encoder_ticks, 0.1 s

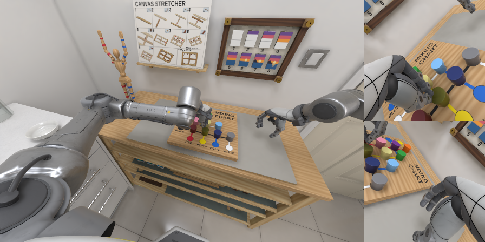R joints 65 72 -61 100 -95 51 -172, 631 -225 115, 2 1 -100, 82 57 2, 50, tips 13 18 134, 26 84 135, 7 84 135, -11 43 71. L joints 65 48 -66 126 42 -79 71, 602 60 94, 2 -1 -100, -94 34 -2, 0, tips 18 -47 134, 26 -55 135, 6 -52 134, -11 -46 60. Torso joints 625. Base. Camera 135 23 530, 71 22 -67, 30 -95 0
2790,2866,1359,3183,969,2632,94,50,13,18,134,26,84,135,7,84,135,-11,43,71,2786,2597,1295,3483,2531,1145,2853,0,18,-47,134,26,-55,135,6,-52,134,-11,-46,60,625,0,0,2048

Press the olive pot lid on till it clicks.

2789,2865,1358,3183,968,2630,95,50,13,18,134,26,85,135,7,84,135,-11,44,71,2791,2577,1276,3474,2512,1145,2870,0,18,-56,131,24,-49,133,6,-50,133,-11,-47,61,626,0,0,2048
